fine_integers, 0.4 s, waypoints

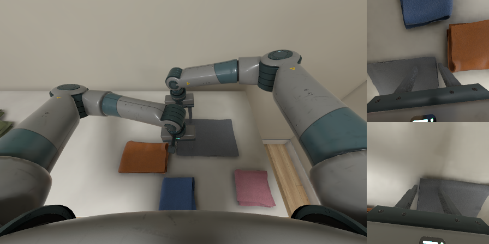R 571 2 862, -7 -10 -99, -1 -99 11, 70. L 419 3 862, 7 -11 -99, 1 99 -11, 70. Base. Head 0 55. Camera 129 0 1488, 57 0 -82, 0 -100 0
57143,236,86190,30341,-165,-1132,6969,41934,346,86192,150,30705,-1689,6971,0,0,0,-2,9605

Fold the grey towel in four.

56739,-74,84182,30341,-168,-1030,6969,41923,91,84155,155,30723,-1565,6971,9,0,1,-1,9594
